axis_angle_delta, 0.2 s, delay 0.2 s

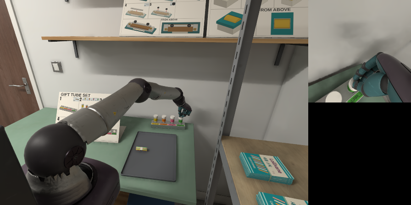R 829 -231 95, 18 20 -96, 65 -76 -4, 0, tips 16 40 125, 22 56 126, 4 52 123, -10 40 66, -21 39 59. Base. Camera -158 -270 612, 89 21 -40, 23 -97 1

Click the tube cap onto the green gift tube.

position: -0.1 1.6 2.0; rotation: -0.45 0.42 0.79 7.1; gripper: 0.3; thumb: -0.4 -0.1 -0.3; index: -0.1 -0.2 -0.2; middle: 0.1 0.7 0.6; ring: 0.0 0.0 0.0; little: 0.0 0.0 0.0
base: 0.0 0.0 0.0
